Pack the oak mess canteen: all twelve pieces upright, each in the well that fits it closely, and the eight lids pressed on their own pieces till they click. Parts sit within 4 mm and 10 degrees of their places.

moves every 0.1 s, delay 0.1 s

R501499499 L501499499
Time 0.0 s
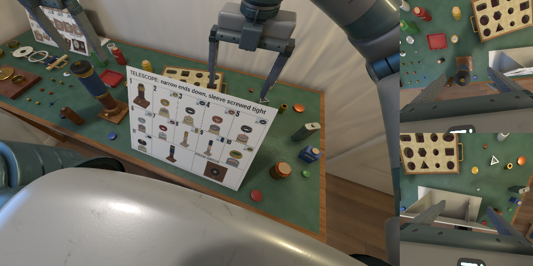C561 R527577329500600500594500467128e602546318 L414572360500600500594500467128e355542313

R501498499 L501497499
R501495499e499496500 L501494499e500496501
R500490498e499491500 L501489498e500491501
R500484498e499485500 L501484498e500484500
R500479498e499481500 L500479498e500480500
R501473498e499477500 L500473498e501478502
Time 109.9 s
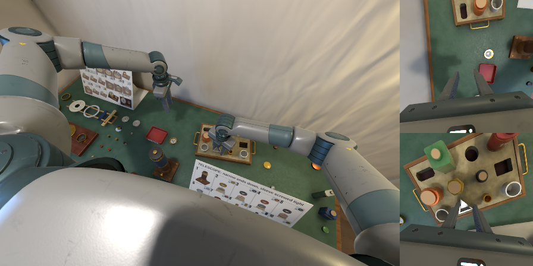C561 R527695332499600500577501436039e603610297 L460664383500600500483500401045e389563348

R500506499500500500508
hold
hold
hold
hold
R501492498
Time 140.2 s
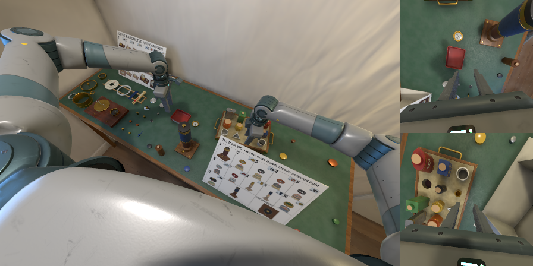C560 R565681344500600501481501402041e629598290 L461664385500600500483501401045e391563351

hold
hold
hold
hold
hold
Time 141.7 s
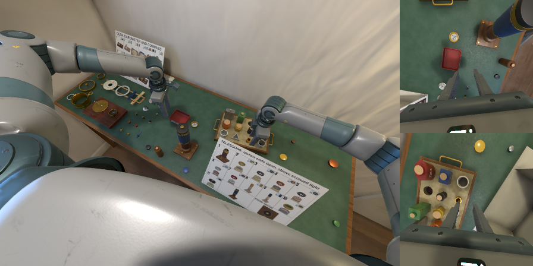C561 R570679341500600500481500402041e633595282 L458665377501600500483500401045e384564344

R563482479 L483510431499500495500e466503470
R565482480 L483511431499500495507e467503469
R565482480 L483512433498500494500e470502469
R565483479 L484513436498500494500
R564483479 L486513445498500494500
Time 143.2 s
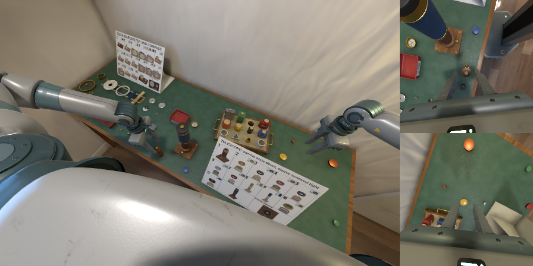C561 R628664323500600501481500402041e660577246 L446677331516599497483500401052e363568323

hold
hold
R499499500
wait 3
L500505498
L501511498
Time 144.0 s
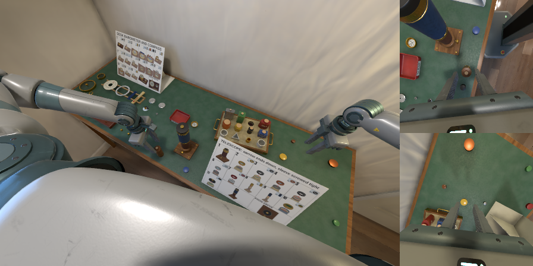C561 R628664324500600500481500402041e660577247 L446677332516599497483500401052e363568323

L501520498
L501525499
L500526499
L500523499
L499517499
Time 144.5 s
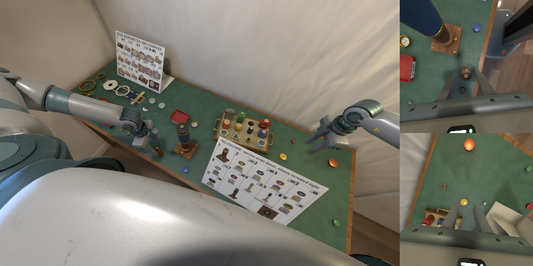C561 R628664324500600500481500402041e660577247 L446686331516599497483500401052e365572325

L499511499
hold
L500502499
hold
L500500500500500500460
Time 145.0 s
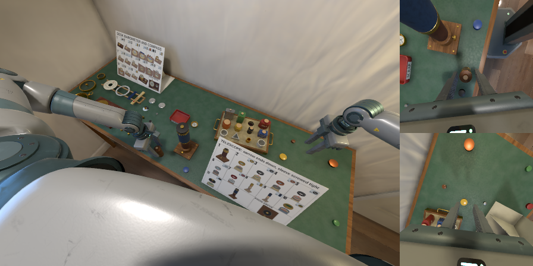C561 R628664324500600501481500402041e660577247 L446690331516599497483500401052e366574326

L500499499500500500460
L500499499500500500460
L500499499500500500490
L500499499500500500490
L500499499501500500490
hold
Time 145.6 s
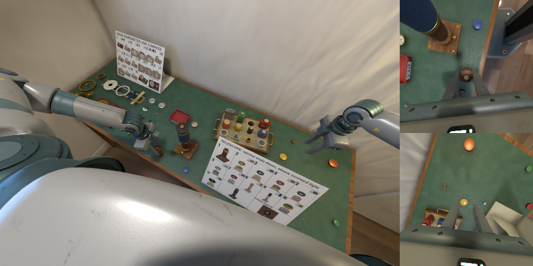C561 R628664324500600500481500402041e660577247 L446690331516599497483500401035e367574326

hold
L500499499500500500500
hold
hold
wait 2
L500492499
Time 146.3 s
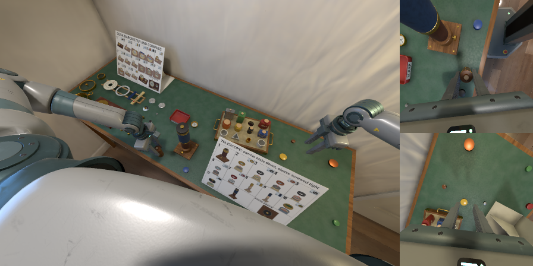C561 R628664324500600500481500402041e660577247 L446690331516599497483500401035e367574326

L500483499
L500470499e493483497
L500462500
L503461508
L508464517
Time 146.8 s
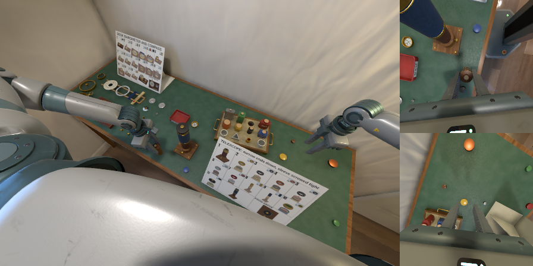C561 R628664324500600500481500402041e660577247 L446683331516599498483500401035e364570325

L516467531
L523469544
L529470552
L533471556
L536472555e534493535
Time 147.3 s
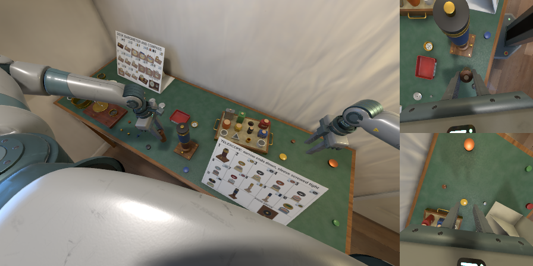C561 R628664324500600500481500402041e660577247 L454668347516599497483500401035e368565330

L538474554e538490537
L541475553e542492537
L544476551e545494536
L547476549e546494534
L550477547
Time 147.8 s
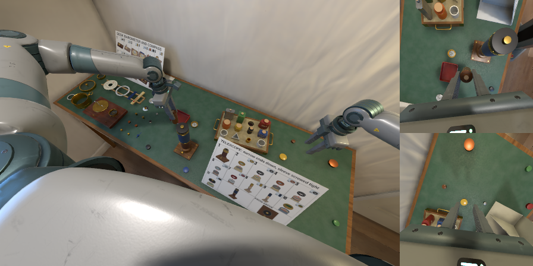C561 R628664324500600500481500402041e660577246 L470658369515599497483499401035e382562344

L553478543
L555479539
L559480535
L561482531e561495525
L565483525
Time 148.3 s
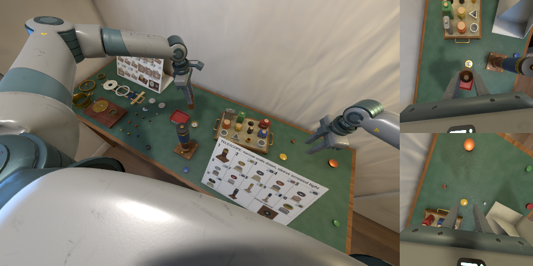C561 R628664323500600500481500402041e660577246 L493650387515599497483499401035e403560356

L566485520
L568488514
L569490509
R499499499 L570492504e571501509
L571495499e571500505
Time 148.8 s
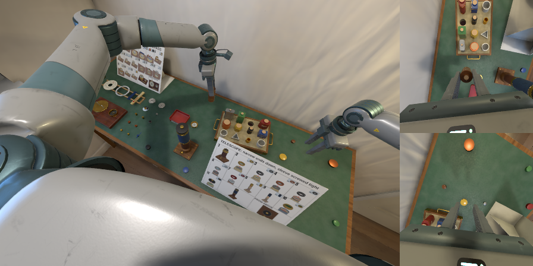C561 R628664323500600500481500402041e660577246 L518645394515599497483499401035e430560364

L571498494
L570502489
L568506485
L567510482
L565515479e566515485
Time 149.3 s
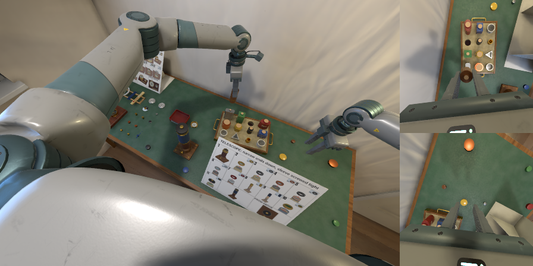C561 R628664323500600500481500402041e659577246 L547645392515599497483499401035e458561365

L562521477e566516482
L557529476e563521478
L552538477e559528474
L541547481e552534472
L530555485e544539470
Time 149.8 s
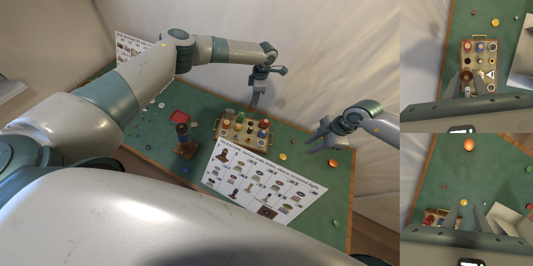C561 R627664323500600501481500402041e659577246 L574657383515599497483499401035e483568358

L517555491e535537473
L507551495
L500539498
L498527499
L497514499
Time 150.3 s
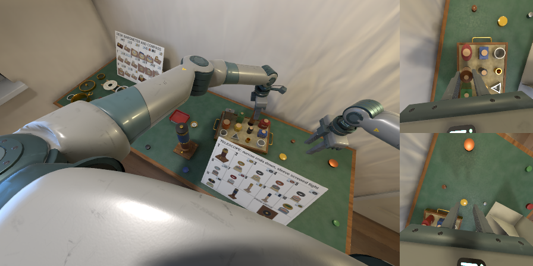C561 R627664323500600501481500402041e659577246 L581678380515599497483500401035e497582348

L498507499
hold
hold
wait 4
L497497499
L496497499
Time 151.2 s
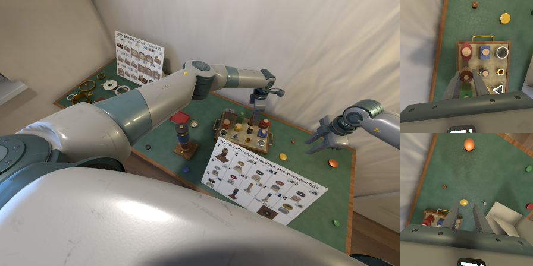C561 R627664323500600501481500402041e659577246 L581681380515599497483500401035e498585346

hold
hold
hold
hold
L498500498
L498503497
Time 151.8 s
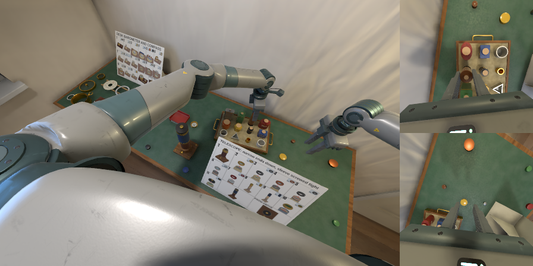C561 R627664323500600501481500402041e659577246 L580681380515599497483500401035e497585347

L498505497
L498506498
L498506499
L498506499
L498505499
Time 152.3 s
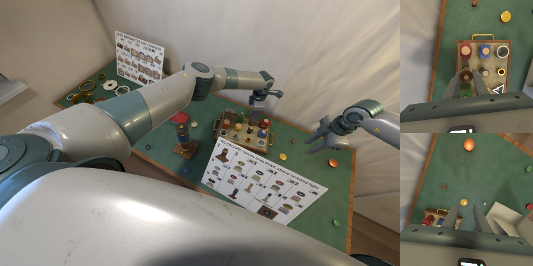C561 R627664323500600501481500402041e659577246 L580683380515599497483500401035e498586346

L498505498
L498503498
hold
hold
hold
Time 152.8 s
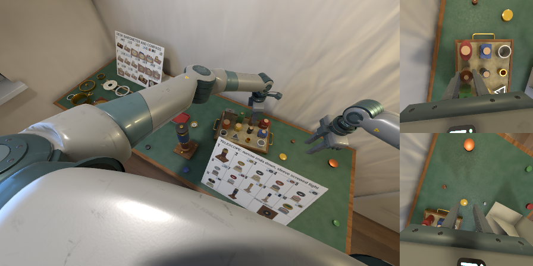C561 R627664323500600501481500402041e659577246 L580686380516599498483500401035e498588345

L498502499
L498505499500500500510
L498505498500500500508
hold
hold
L498499499
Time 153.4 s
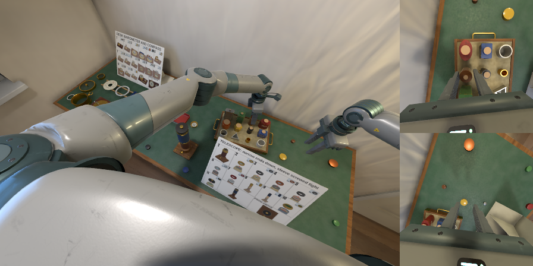C561 R627664323500600501481500402041e659577246 L580687379516599497483500401043e499589344

hold
hold
hold
L498491499
L498482499
L498470499
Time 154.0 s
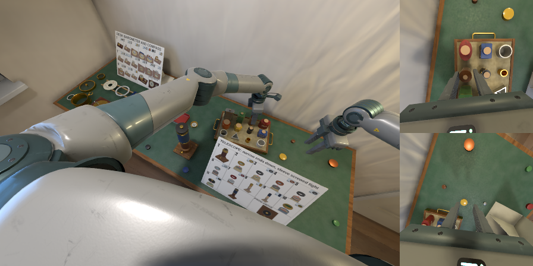C561 R627664323500600501481500402041e659577246 L580687379515599497483500401043e499589344

L496463499e490477515
L488465500500499500500
L476470502500498501500
L459478503499496502500
L444481504499495502500
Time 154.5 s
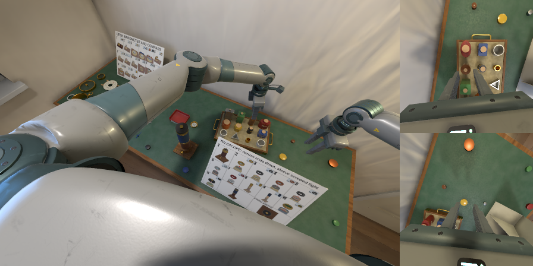C561 R627664323500600501481500402041e659577246 L576674380515599498485501401043e491580351

L433484504500495502500e438483527
L428485502500495502500
L427487501499496502500
L427488499499496503500
L427490497499496503500e438486510
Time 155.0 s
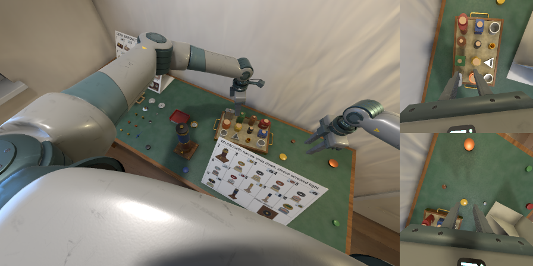C561 R627664323500600501481500402041e659577246 L553668381513599500491501400043e466573362

L427491495499496502500
L427492493499496502500
L426493492499497502500
L427494490499497502500
L427495488499497502500e438490492
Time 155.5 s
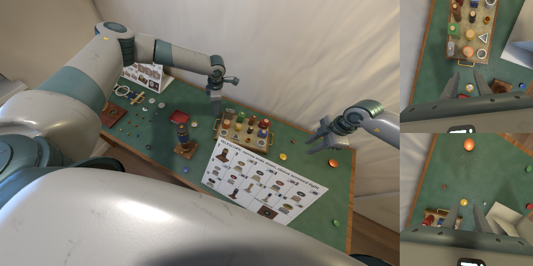C561 R628664323500600501481500402041e660577246 L521664380510599500497501400043e438567364

L428496486499496502500e439489489
L428497484500497502500
L429498482500497502500
L430499480500497502500
L431500478499496502500
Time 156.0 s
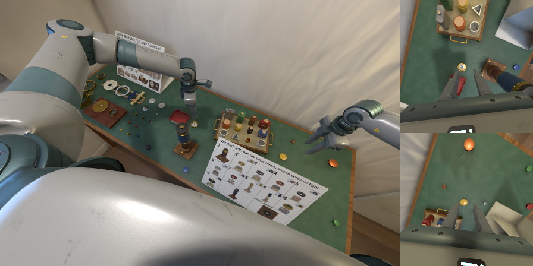C561 R628664323500600501481500402041e660577246 L491663374508600501502501400043e411564359

L431502476499496502500
L432505474499496502500e447494471
L433507472499497502500e449496468
L435509471500496502500e452497466
L435511469499496503500
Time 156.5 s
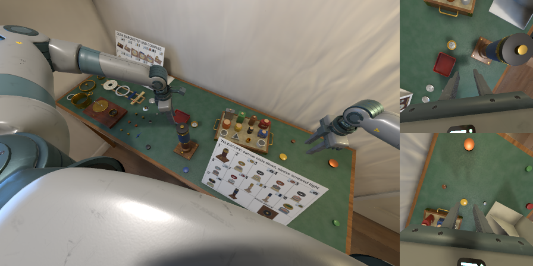C561 R628664323500600501481500402041e660577246 L464665364506600501507500400043e387562347

L437515468500496503500
L438519467499496502500
L442525466499496502500
L445531467499495502500
L453540470500495503500
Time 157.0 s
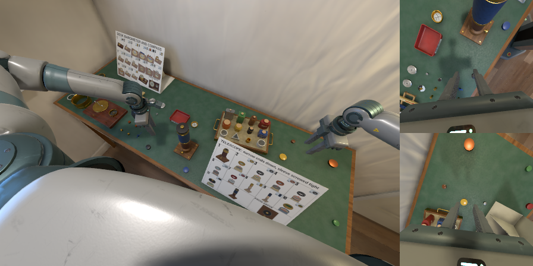C561 R628664324500600501481500402041e660577247 L438673351503600500513500401043e368562331

L461547475500496502500
L474550482500497502500
L485547490e510518508
L494537495e513515512
L498526498
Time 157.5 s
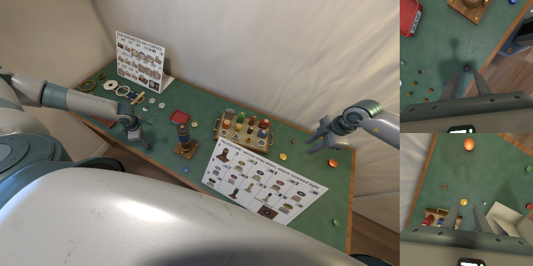C561 R628664324500600501481500402041e660577247 L426691343500600500518500402043e364568325

L500514498
L500507499
hold
hold
hold
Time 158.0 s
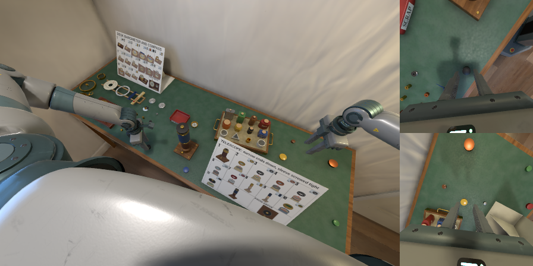C561 R628664324500600501481500402041e660577247 L425698343500600500518500402043e367571327

hold
L500499499
L501499499
L502500499
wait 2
L500499499
hold
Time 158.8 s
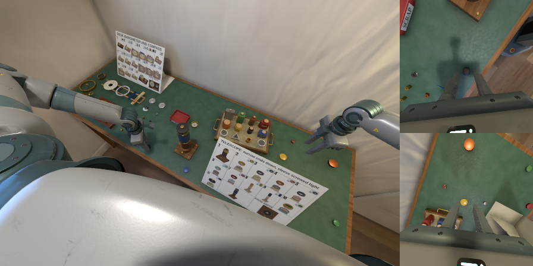C561 R628664324500600500481500402041e660577247 L426698343500600500518500402043e367571328

hold
L500504498
L500508498
L500513498
L500515499
L500513499
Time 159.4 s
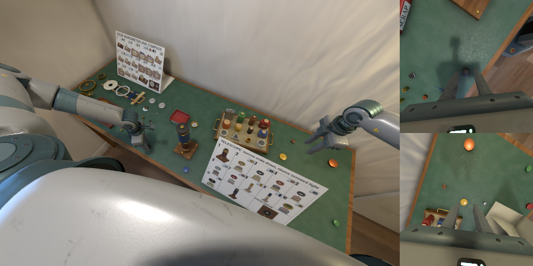C561 R628664324500600500481500402041e660577247 L426701343500600500518500402043e368573328

L500510499
L500505499
hold
hold
L500499499500500500460
L500499499500500500460
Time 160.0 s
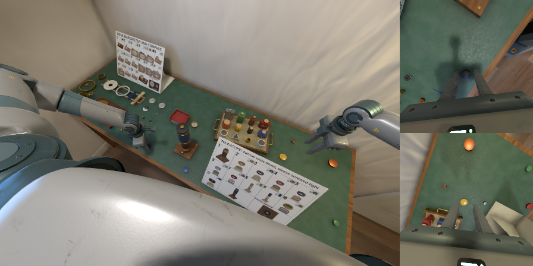C561 R628664324500600500481500402041e660577247 L426705343500600500518500402043e370575329

L500499499500500500460
L500500499500500500490
L500500499500500500490
L500499499500500500490
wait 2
L499491499
L500481499
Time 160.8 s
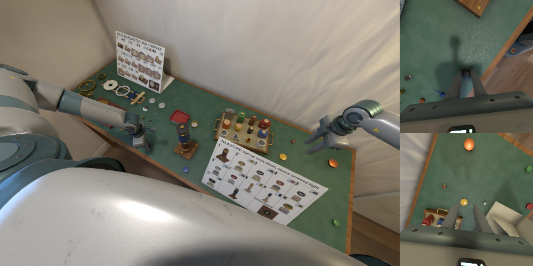C561 R628664324500600500481500402041e660577247 L426705343500600500518500402027e370575329

L501464500
L504449502
L511439506
L522436511e496476501
L534441516e508481514
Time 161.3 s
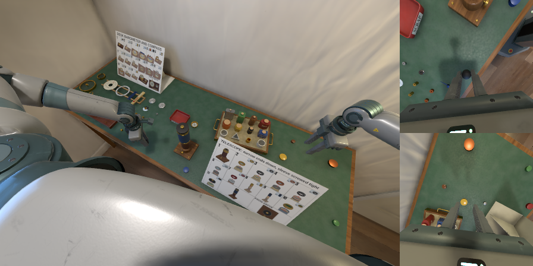C561 R628664324500600500481500402041e660577247 L427690344500600500518500402027e364568325

L544448521e520486526
L553457525e530492535
L558464526e540493542
L562472526
L565477525
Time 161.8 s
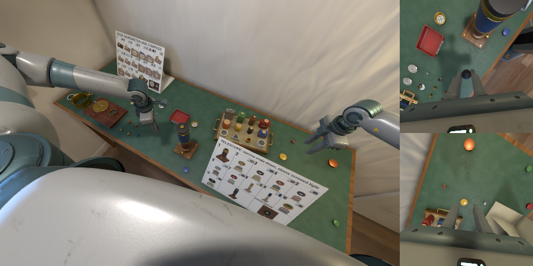C561 R628664324500600500481500402041e660577247 L447668353500600500518500402027e372562335

L567483524
L569487522
L570491520
L571493518e566502534
L572496516
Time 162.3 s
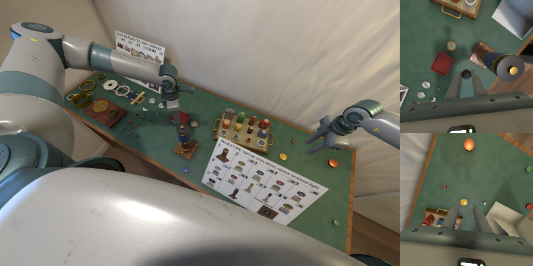C561 R628664324500600500481500402041e660577246 L475662363499600499518499402027e394562352

L572498514
L572501511
L572502509501500499500
L572504507e571508513
L573505505
